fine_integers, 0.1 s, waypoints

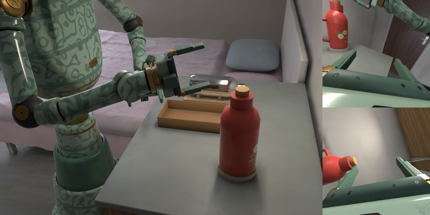R 591 -188 383, 91 39 17, -13 -11 98, 110. L 336 4 142, 41 -91 -1, -91 -41 0, 110. Base. Camera 736 -975 729, -28 81 -51, 95 29 -7
59142,-18785,38267,9340,13359,16378,11000,33639,357,14172,15238,-9851,15076,11000,0,0,0

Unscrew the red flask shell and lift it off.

60424,-19448,34392,6571,17006,11562,11000,33646,367,14181,15291,-9995,15073,11000,11,-61,-4
